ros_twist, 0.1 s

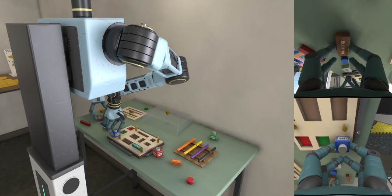R 223 121 42, -1 16 -99, -100 0 1, 26, tips 19 -22 130, 19 21 130, -19 6 126, -19 -5 126. L 283 328 26, -14 -32 -94, 91 -42 0, 33, tips 18 25 131, 19 -24 131, -19 -24 131, -19 24 131. Base. Camera -318 -652 557, 67 66 -35, 70 -71 0

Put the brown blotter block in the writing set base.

right_twist: {linear: {x: -0.007, y: -0.008, z: 0.015}, angular: {x: 0.00, y: 0.00, z: 0.00}}
right_gripper: {position: 0.030}
right_thumb: {thumb_x: 0.000, thumb_y: -0.023, thumb_z: 0.000}
right_index: {index_x: 0.000, index_y: 0.024, index_z: 0.001}
right_middle: {middle_x: 0.000, middle_y: 0.023, middle_z: 0.002}
right_ring: {ring_x: 0.000, ring_y: -0.023, ring_z: 0.002}
left_twist: {linear: {x: 0.000, y: 0.000, z: 0.000}, angular: {x: 0.00, y: 0.00, z: 0.00}}
left_gripper: {position: 0.022}
left_thumb: {thumb_x: 0.000, thumb_y: 0.021, thumb_z: 0.010}
left_index: {index_x: 0.000, index_y: -0.059, index_z: 0.029}
left_middle: {middle_x: 0.000, middle_y: -0.068, middle_z: 0.029}
left_ring: {ring_x: 0.000, ring_y: 0.068, ring_z: 0.029}
cmd_vel: {linear: {x: 0.000, y: 0.000}, angular: {z: 0.00}}
